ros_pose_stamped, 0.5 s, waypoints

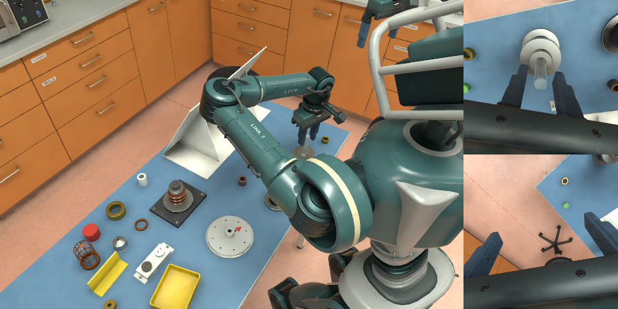R 419 -261 378, 0 0 -100, 0 100 0, 110. L 365 -20 133, 1 0 -100, -8 100 0, 34. Base. Camera -211 545 868, 61 -32 -72, -47 -88 0
right_pose: {position: {x: 0.4190, y: -0.2608, z: 0.3777}, orientation: {x: 0.000, y: 1.000, z: 0.000, w: 0.000}}
right_gripper: {position: 0.1100}
left_pose: {position: {x: 0.3652, y: -0.0197, z: 0.1328}, orientation: {x: -0.042, y: 0.999, z: -0.001, w: 0.003}}
left_gripper: {position: 0.0341}
base: {forward: 0.0000, left: 0.0000, turn_left: 0.000}

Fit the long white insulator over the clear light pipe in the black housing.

right_pose: {position: {x: 0.4190, y: -0.2606, z: 0.3779}, orientation: {x: 0.001, y: 1.000, z: 0.000, w: 0.000}}
left_pose: {position: {x: 0.3571, y: 0.0242, z: 0.1925}, orientation: {x: -0.040, y: 0.999, z: -0.003, w: 0.003}}
left_gripper: {position: 0.0401}
base: {forward: 0.0001, left: 0.0002, turn_left: 0.000}
